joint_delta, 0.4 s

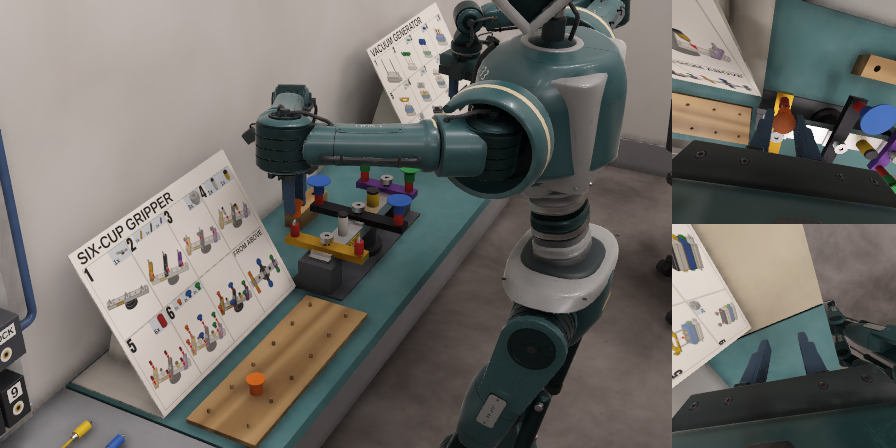R joints 69 93 -75 121 -92 85 -52, 325 -419 172, 0 -1 -100, -98 17 0, 39. L joints 94 36 -103 102 -89 79 -115, 452 135 155, -1 1 -100, -2 -100 -1, 28. Torso joints 480. Base. Camera -351 1486 1027, 40 -76 -50, -88 -47 0

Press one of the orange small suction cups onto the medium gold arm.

R500500500500500499500500 L496498499499496496502496
